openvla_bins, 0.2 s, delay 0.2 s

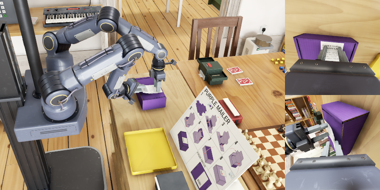R -3 -37 1523, 67 -6 74, -44 77 47, 16. L 80 -44 1551, -3 79 62, 25 60 -76, 36. Base. Camera 1764, 3 -79 -62

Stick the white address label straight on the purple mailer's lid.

124 129 124 128 128 128 38 128 128 128 128 128 128 84 128 128 128
